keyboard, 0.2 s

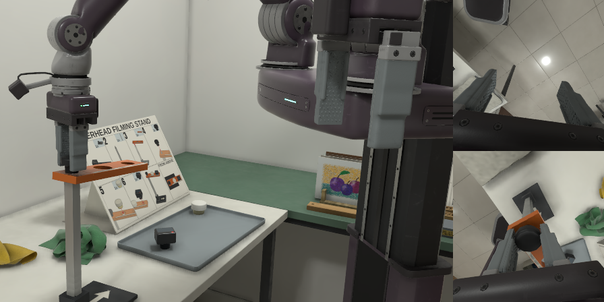R -269 237 869, -1 100 -1, -70 0 72, 36. L 123 75 459, 0 100 1, 26 1 -96, 94. Base. Camera 1333, 1 23 97, 100 -4 0

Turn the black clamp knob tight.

R> d1 w1 x6
